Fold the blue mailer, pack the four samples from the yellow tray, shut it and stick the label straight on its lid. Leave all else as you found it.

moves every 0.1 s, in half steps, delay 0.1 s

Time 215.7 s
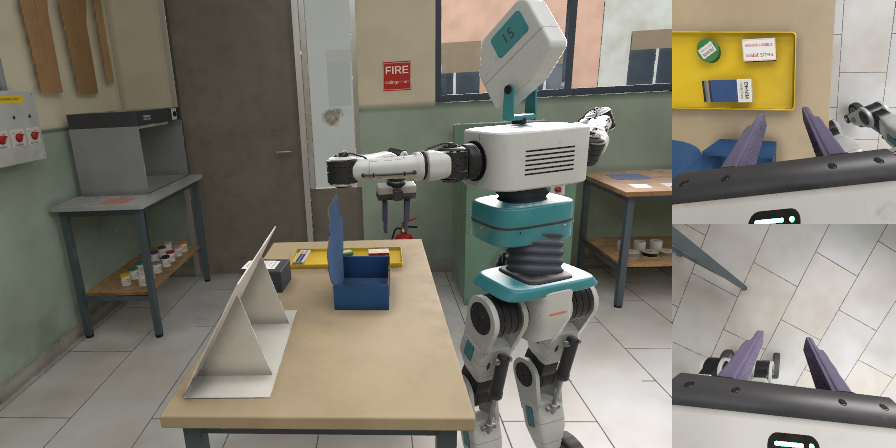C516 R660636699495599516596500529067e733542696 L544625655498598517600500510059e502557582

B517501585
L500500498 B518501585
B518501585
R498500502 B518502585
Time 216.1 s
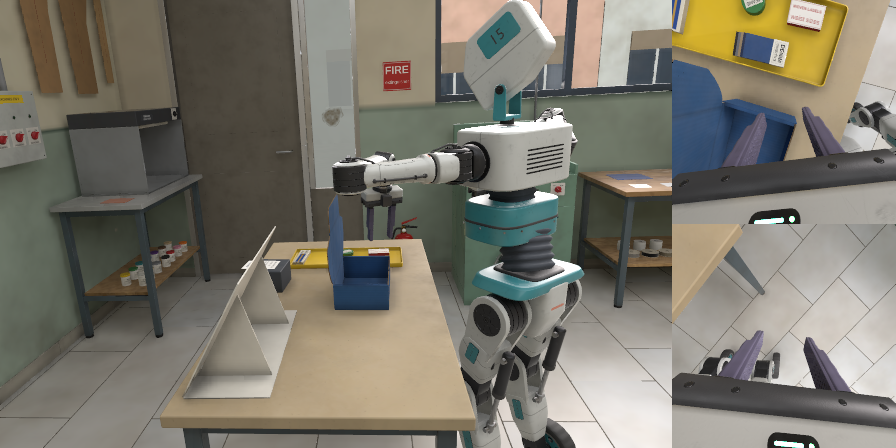C516 R630636708491599515585500552067e701542724 L529625636494598516594500535059e507557554

B518502585
B518501584
B517501582
B517501580
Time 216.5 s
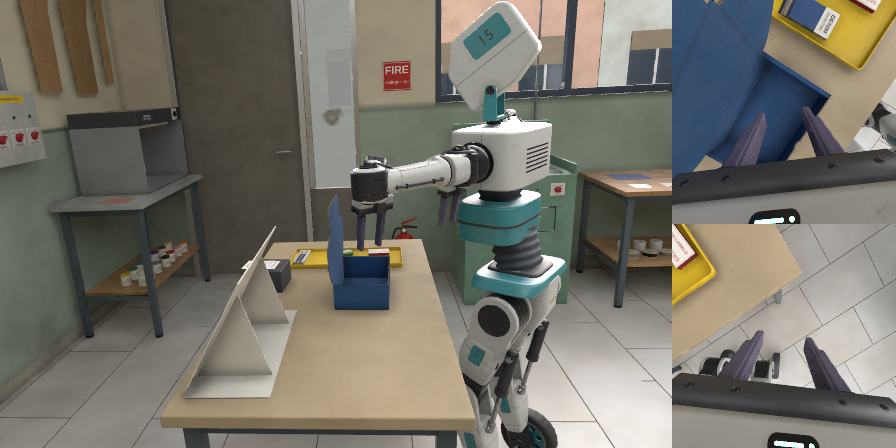C516 R598636709488599512569500572067e663542742 L520625613490598514582500558059e520557528

L500500500 B516501578
B516501576
B515501573
B515501570
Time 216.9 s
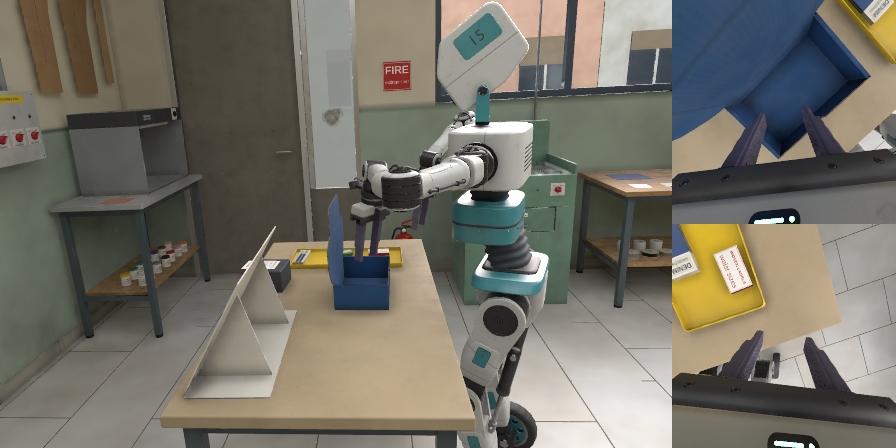C516 R570636702485599508550500587067e625542750 L516625590487598511566500575059e536557508

R502500500 B514501566
B513501562
B512501558
B511501554
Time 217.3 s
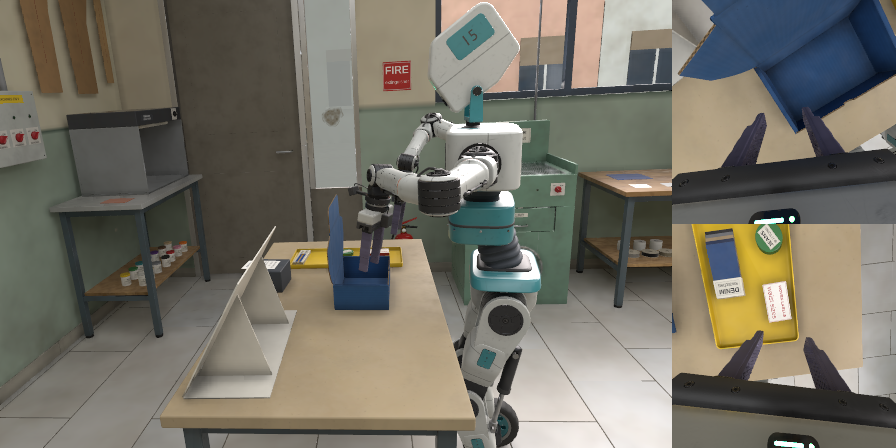C516 R548636691484599505531500595067e592542749 L518625571485598509549500587059e554557494

B511500549
L500500502 B510500544
B508500538
B506500533
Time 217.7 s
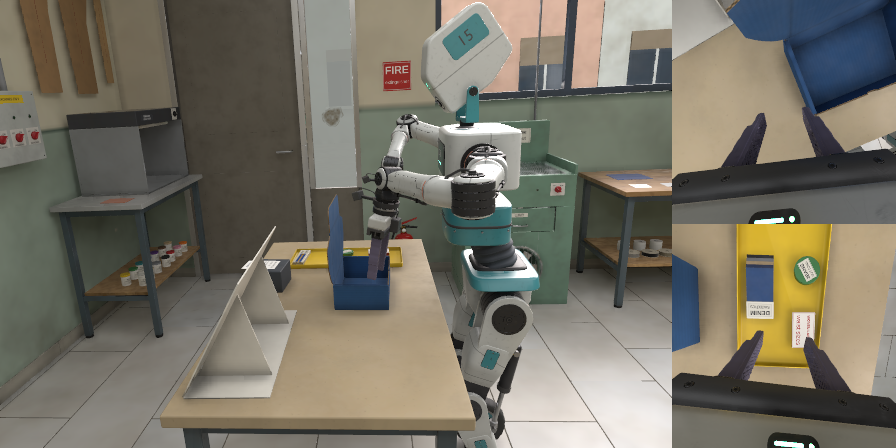C516 R533636680483599503516500599067e568542744 L522625557484598506535500594059e569557487

B506500528
B505500522
R500500502 B503500516
L500500502 B502500510
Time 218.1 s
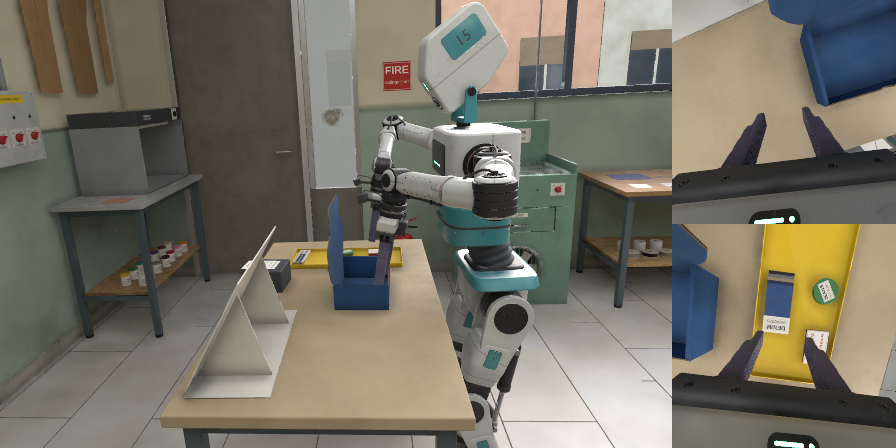C516 R525636673483599501508500600067e554542740 L525625549483599505527500596059e578557484

hold
hold
hold
hold
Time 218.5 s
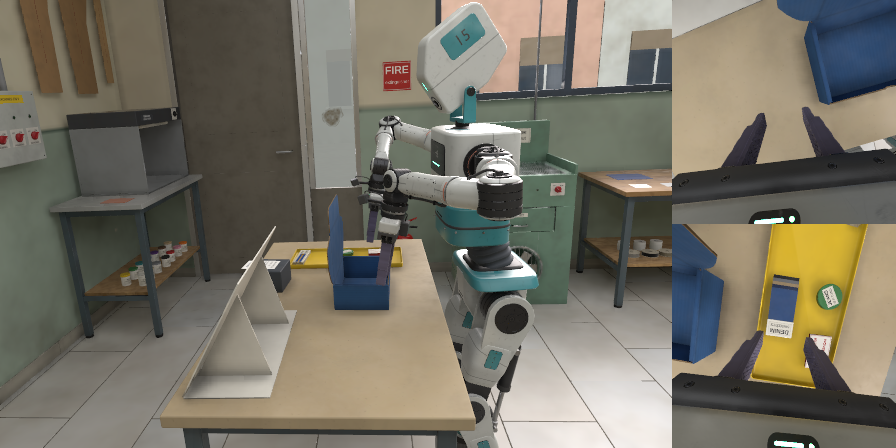C516 R524636672483599501506500600067e552542739 L525625548483599504525500597059e579557483

hold
hold
R490522497
R480544496e479530489
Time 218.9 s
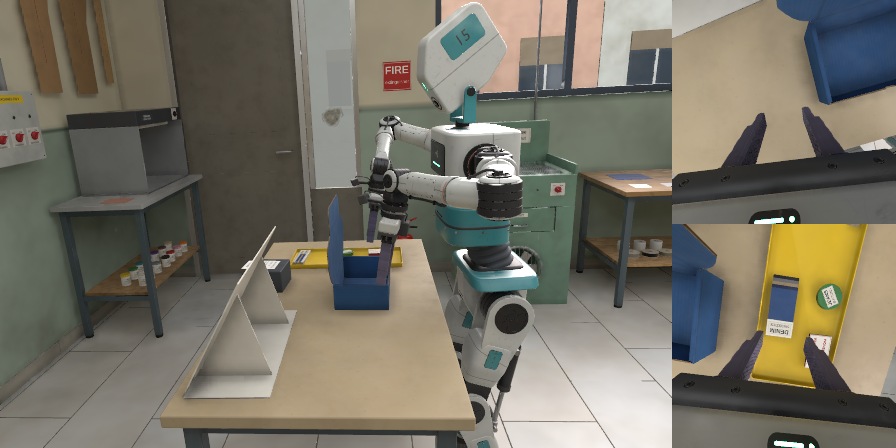C516 R524636672483598501506500600067e552542739 L525625548483599504525500597059e579557483

R473562493500498500500e473546487
R471570492
R480562496
R492548499
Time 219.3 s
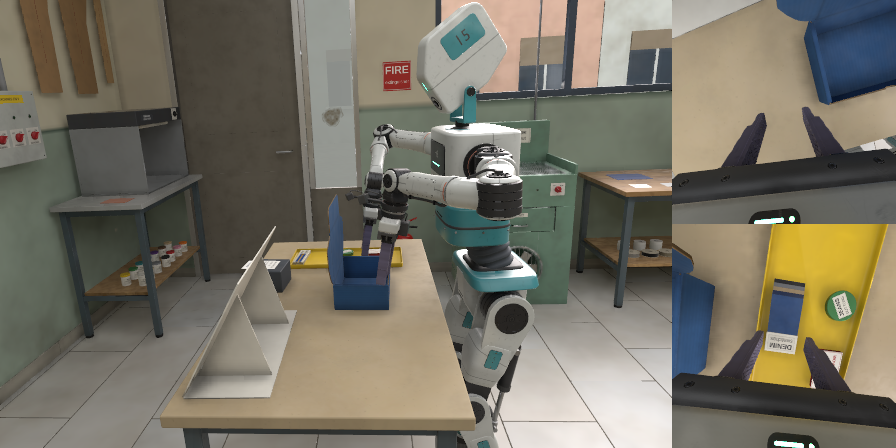C516 R518650670483599501505500600067e547550736 L525625548483599504525500597059e579557483

R498534500
R500524500
R500512500
R500504500
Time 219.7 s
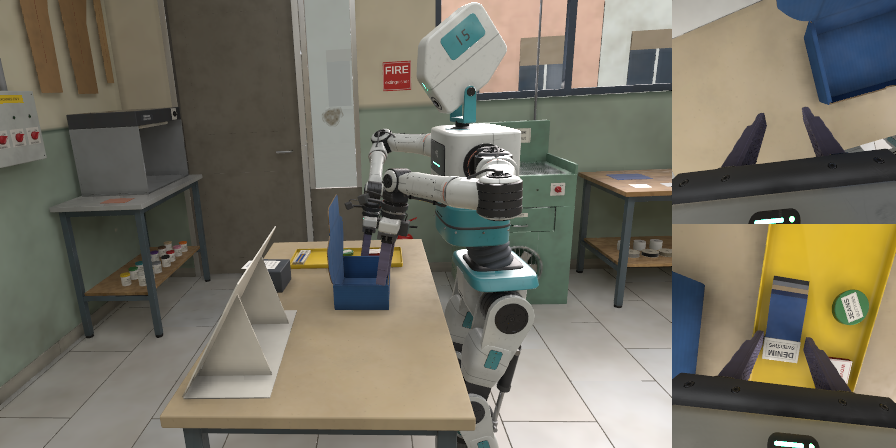C516 R518657670483598501505500600067e544555734 L525625548483599504525500597059e579557483

hold
R500500500500500500497
R500500500500500500497
hold
R500500500500500500497
hold
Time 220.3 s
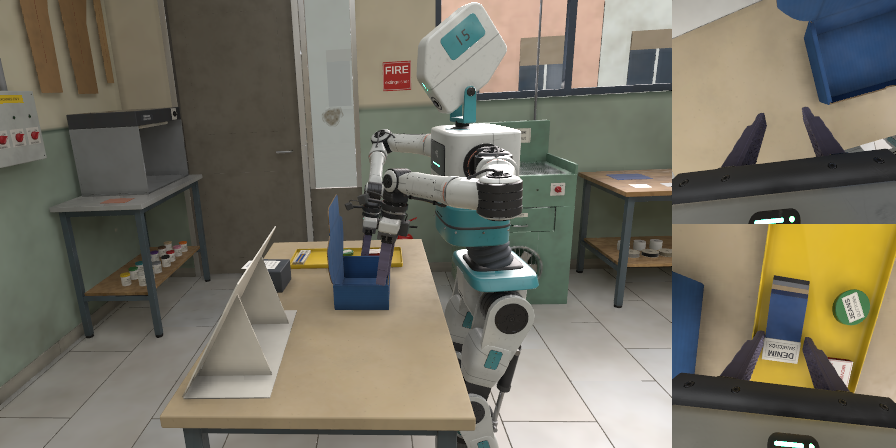C516 R518657670483598501505500600064e544555734 L525625548483599504525500597059e579557483

R500500500500500500497
hold
R500500500500500500497
hold
R500500500500500500497
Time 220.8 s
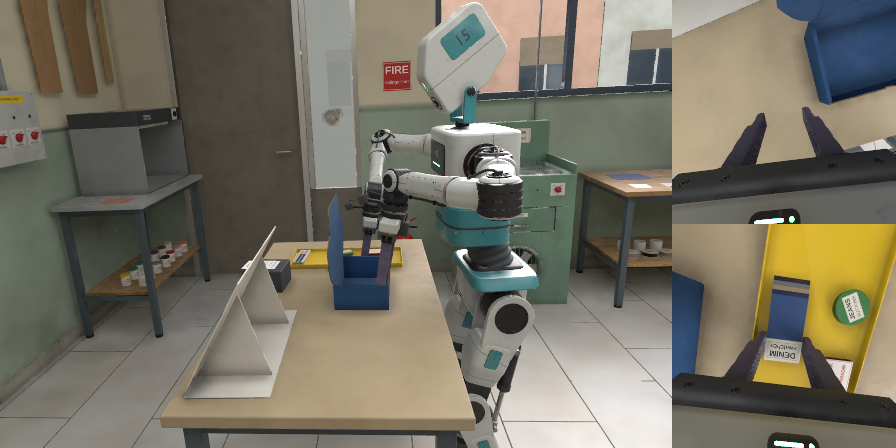C516 R518657670483598501505500600058e544555734 L525625548483599504525500597059e579557483

R500496500500500500497
R500478500500500500497
R502454500500500500497
R508422499500500500497e519458512
R514402498500500500497e524446515
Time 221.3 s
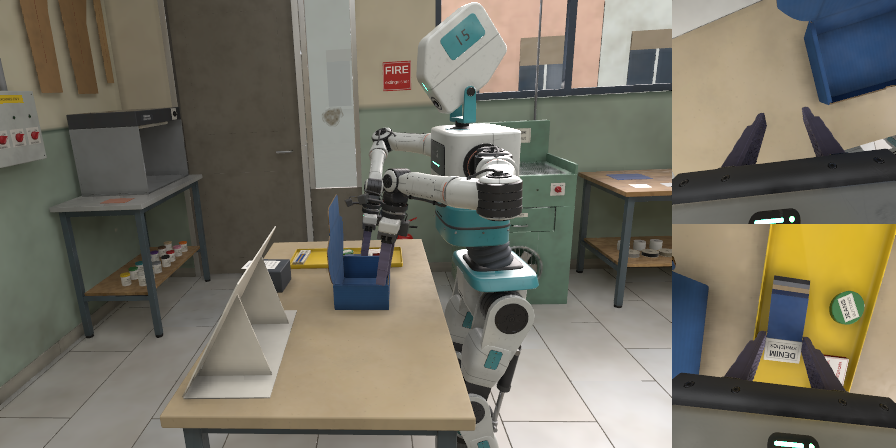C516 R518652670483598501505500600058e546553736 L525625548483599504525500597059e579557483

R516406498500500500497
R516428500500500498497
R510460501500500498497
R502488500500500500497
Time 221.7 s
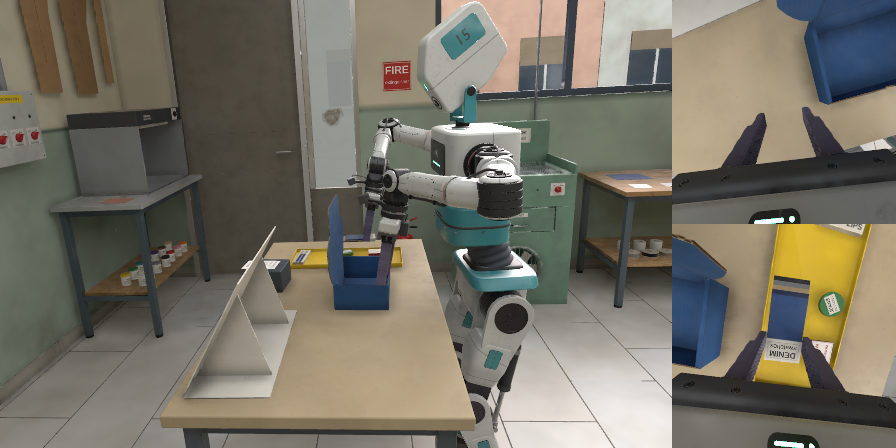C516 R521633670483598501505500600058e551543739 L525625548483599504525500597059e579557483

R498500500502500500497
R500502500502500500497
R500500500500500500497
R500500500500500500497
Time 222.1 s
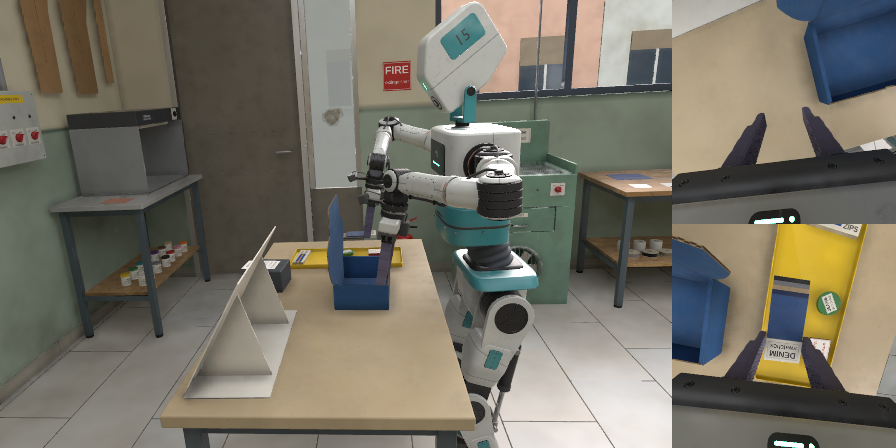C516 R521631670483598501505500600058e551543739 L525625548483599504525500597059e579557483

R500500496500500500497
R512500471500500500497
R523498442500502500497
R529494415500502500497e429482421
